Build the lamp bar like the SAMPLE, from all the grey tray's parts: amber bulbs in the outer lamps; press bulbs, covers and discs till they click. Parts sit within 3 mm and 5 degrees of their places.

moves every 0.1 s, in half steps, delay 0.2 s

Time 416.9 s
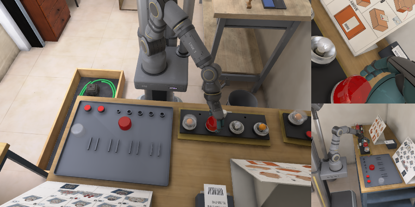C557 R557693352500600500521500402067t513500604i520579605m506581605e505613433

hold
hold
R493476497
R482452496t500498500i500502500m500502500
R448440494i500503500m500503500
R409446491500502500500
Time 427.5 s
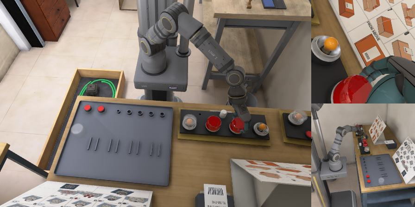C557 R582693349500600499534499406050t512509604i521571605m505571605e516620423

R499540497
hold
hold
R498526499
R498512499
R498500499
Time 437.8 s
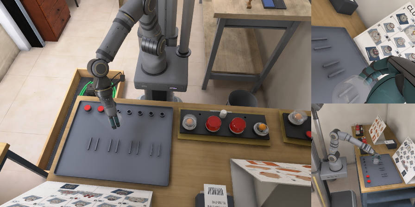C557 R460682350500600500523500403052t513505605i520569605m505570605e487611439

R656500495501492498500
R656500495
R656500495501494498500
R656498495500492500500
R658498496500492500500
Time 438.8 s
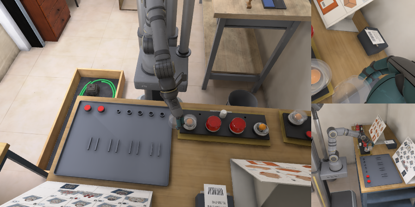C557 R520682349499600500532500405052t513505605i520569605m505570605e496609446

R656498495501492498500
R656498495
R656498495498494499500
R656500495498494499500t501514500m500493499
R656500495498492499500
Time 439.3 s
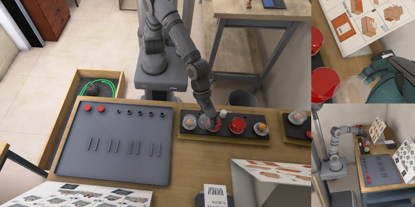C557 R550682348500600501537501407052t512505604i520569605m505570605e499611437

R656500495
R656500495501494498500
R656500495499494497500
R654502496499492497500
R648506495498492499500t502514499
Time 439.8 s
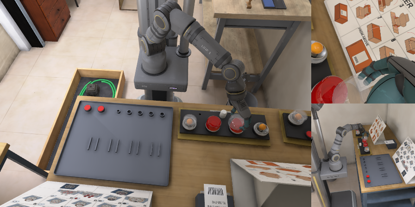C557 R580682347500600501541501409052t512505605i520569605m505570605e510618424

R623516497
R594524497498496499500
R555522499
hold
hold
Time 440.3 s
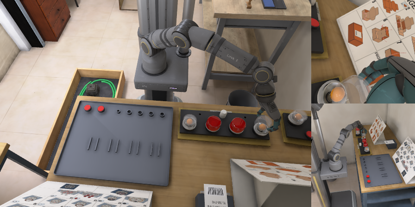C557 R605684346500600500545500410052t513505605i520569605m505570605e527632415

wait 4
R496498498
R496496498
hold
hold
hold
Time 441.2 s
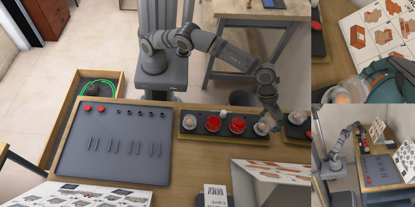C557 R608685346500600500545500411052t513505605i520569605m505570605e529635414

hold
R497514501
R497526503
R497536503
R497534503
R497530501
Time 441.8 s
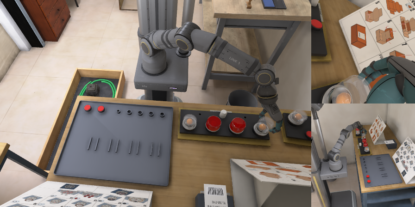C557 R607688346500600500545500411052t513505605i520569605m505570605e529635414

R498526499
hold
R498510499
hold
hold
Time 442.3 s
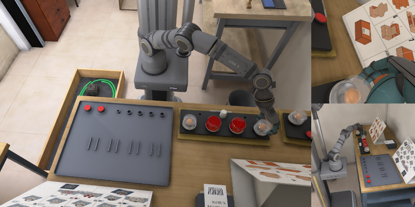C557 R607693346500600500545500411052t513505605i520569605m505570605e530635414

hold
R498502499t501526496i498487498m500488497
R498504499t503541489i498479496m500480494
R498510499t504547485i498476495m499477493
R498516499t504548483i498475494m499476492
R498522499
R498528499
R498534499
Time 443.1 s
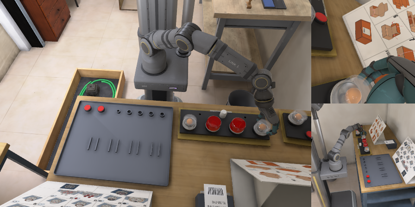C557 R607693346500600499545499411049t513507605i521568605m505569605e530635414

R498540499
hold
R499538497
hold
hold
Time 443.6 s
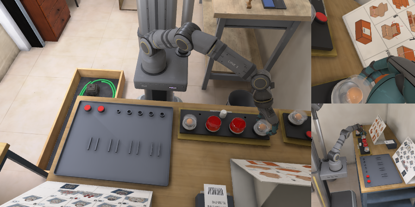C557 R607694346501600499545498411049t513506604i521568605m505569604e530635414

hold
R498524499
R498512499
R498500499
R498492499
R498490499
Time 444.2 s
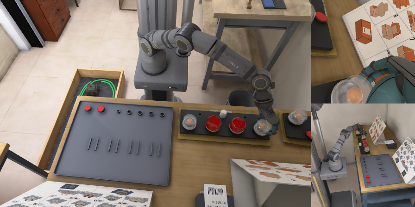C557 R607694346501600499545499411049t513506604i521567605m505568604e530635414

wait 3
Rt502538492i498482497m500482496
Rt501514499i499494499m500494499
Rt500499500i500501500m500501500
Rt500499500i500501500
Rt500499500i500502500m500502500
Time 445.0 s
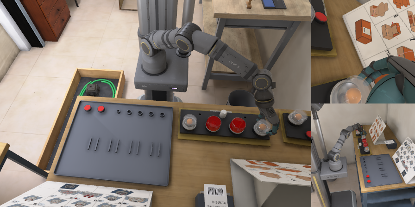C557 R607693346500600500545500411051t513505604i521568605m505568605e530635414

Rt500499500i500502500m500502500
Rt500496499i500505500m500506500
Rt500494499i500508500m500509500
Rt500498500i499506500m500506500
Rt499501501m500502500
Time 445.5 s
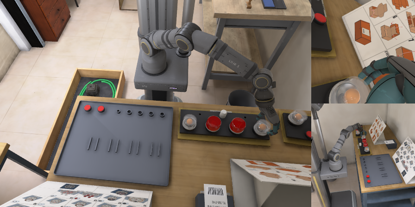C557 R607693346500600499545499411058t513501604i521571605m505572605e530635414

Rm500499500
Rt500502500
Rt500502500
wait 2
R496472500
R486446502500502500500t500503500i500496500m500497500
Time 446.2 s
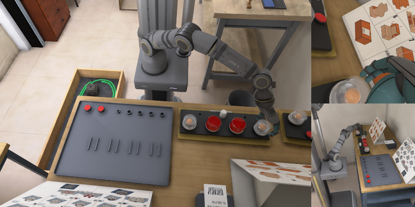C557 R607693346500600500545500411064t513501604i520577605m505577605e530635414

R455426508500510500500t500506500i500494500m500495500
R418426515500520500500i500494500m500495500
R383446521500528500500t500505500i500494500m500495500
R360468526500534500500t500505500m500495500
R349486527502538501500t500503500i500499500m500499500
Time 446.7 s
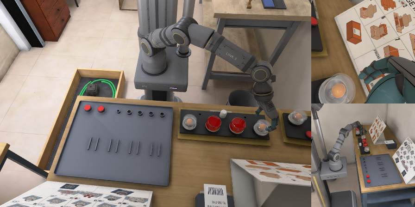C557 R601683347500600499540499408053t513506604i520571605m505572605e526630417

R343496529502538501500t500507500i500497500m500497500
R342498528502540501500t500501500i500499500m500499500
R342500528502538501500t500504500i500497500m500497500
R342500528502540501500t500499500i500501500m500499500
R343500529502538501500i500501500
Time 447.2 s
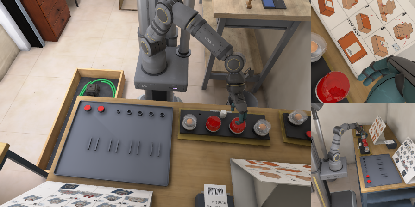C557 R573680353501600499517499401044t513512604i520567605m505568605e512615430

R343500529500540500500i500501500
R343500529500540500500
R343500529502540501500
R344500527502538501500
R344500527502538501500
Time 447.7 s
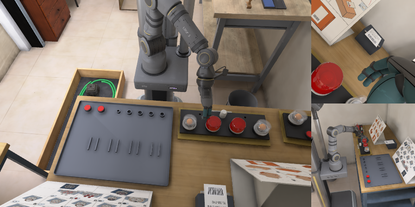C557 R543680358501600499491499400044t513511604i520568605m505567605e500610445

R344500527501538503500
R343500529501538503500
R344500527502538501500
R344500527500540500500
R346500528500540500500
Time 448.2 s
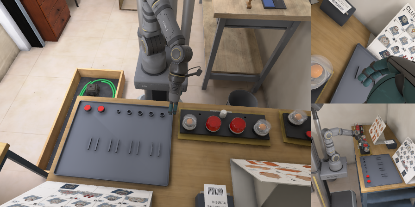C557 R513680364500600500466500406044t513511604i520568605m505567605e492609458

R346500528500540500500
R346500528502538501500
R344500527502538501500
R344500527501538503500
R344500527501538503500
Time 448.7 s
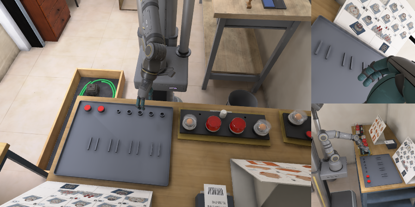C557 R484680369501600500443500418044t513511604i520568605m505567605e490611467

R346498528499538502500
R346500528500538500500
R346502528500538500500
R349514527502538501500
R358534527501536503500
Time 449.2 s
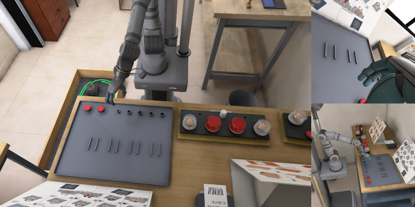C557 R455680375501600500425500434044t513511604i520568605m505567605e491611467

R390570520501528503500
R428600513499518502500
R463610505
R486598502
R496566500
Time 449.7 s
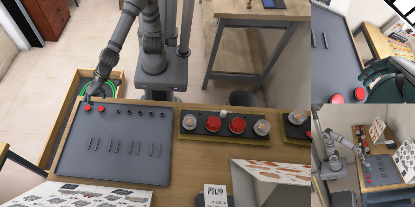C557 R432691379500600500413500450044t513511604i520568605m505567605e491609456

hold
R501514498
hold
hold
hold
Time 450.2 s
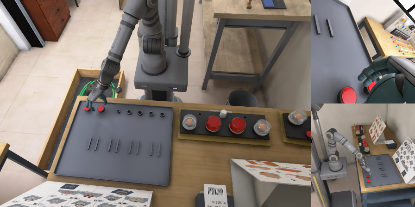C557 R431701379500600500413500451044t513511604i520568605m505567605e489609447

hold
hold
hold
R500502500
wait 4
R501508498502502501500
R501518498t500503500i500497500m500497500
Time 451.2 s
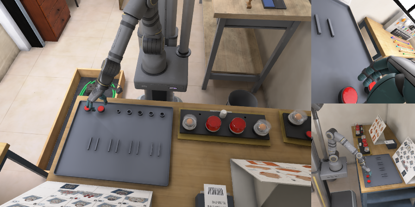C557 R431702379500600499413500451044t513511604i520568605m505567605e489609447

R501526498t500505500i500495500m500495500
R501530498t500505500
R500524500t500505500i500495500m500495500
Rt500504500i500495500m500495500
Rt500504500m500495500
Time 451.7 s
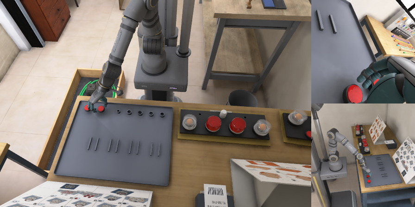C557 R431705379500600500413500451035t513515604i520563605m505563605e489610444

Rt500499500i500496500m500495500
Rt500501500i500499500m500499500
Rt500506499i500498500m500498499
Rt501512497i500497499m500497498
Rt501512497
R499496497t501512498i499495499m500495499
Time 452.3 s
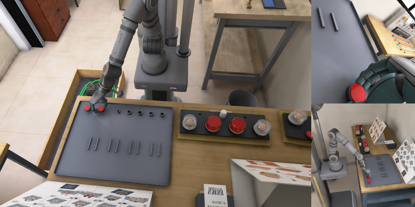C557 R431706379500600500413500451029t513517605i520559605m505559605e489610443

R499474497t500510498
R499444497i499494499m500494498
R505408498500498500500m500494498
R519384498500494500500
R553388496500484500500e505502599
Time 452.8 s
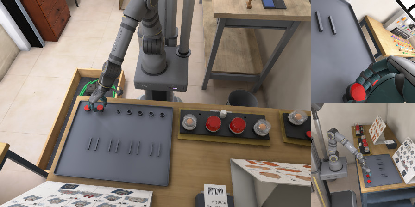C557 R431702379500600500413500452028t513519604i520559605m505559605e489610445

R587408492501472498500
R620444489501462498500
R638472487501456498500
R648490485500452500500
R651496484500452500500
